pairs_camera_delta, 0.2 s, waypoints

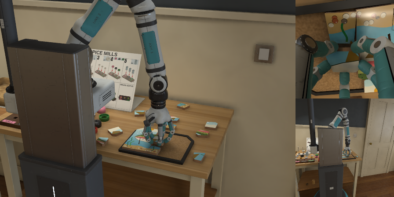R 42 167 1470, 0 92 40, -14 -39 91, 44, tips 0 -30 146, 28 -9 146, 18 24 147, -18 24 147, -30 -10 147. Base. Camera 781, -1 -92 -40

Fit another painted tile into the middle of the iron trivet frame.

position x=+0 y=+3 z=+0 rotation rx=-0.4 ry=-0.6 rz=+0.1 grip=-15 thumb thumb_x=+0 thumb_y=+8 thumb_z=-3 index index_x=-10 index_y=+4 index_z=-4 middle middle_x=-10 middle_y=-10 middle_z=-6 ring ring_x=+9 ring_y=-11 ring_z=-6 little little_x=+14 little_y=+5 little_z=-6 | base forward=+0 left=+0 turn_left=+0.0
